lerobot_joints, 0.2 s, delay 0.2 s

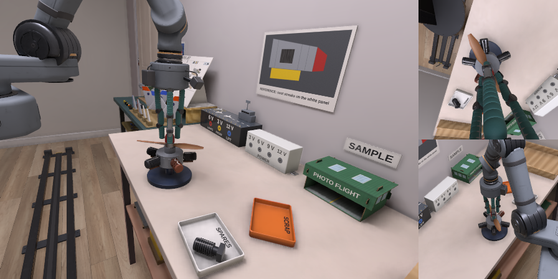R joints 6 42 21 127 -9 38 163, 410 -228 937, 0 1 -100, 65 76 0, 36. Torso joints 776. Base. Camera 20 -674 1155, 74 57 -36, 63 -77 6
{"j1.pos": 5.8, "j2.pos": 41.9, "j3.pos": 20.6, "j4.pos": 126.9, "j5.pos": -9.4, "j6.pos": 38.0, "j7.pos": 163.0, "grip.pos": 28, "t1.pos": 776.1, "forward.pos": 0.0, "left.pos": 0.0, "turn_left.pos": 0.0}

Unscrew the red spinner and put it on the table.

{"j1.pos": 14.3, "j2.pos": 29.2, "j3.pos": 18.6, "j4.pos": 130.5, "j5.pos": -9.4, "j6.pos": 36.1, "j7.pos": 124.1, "grip.pos": 0, "t1.pos": 776.1, "forward.pos": 0.0, "left.pos": 0.0, "turn_left.pos": 0.0}
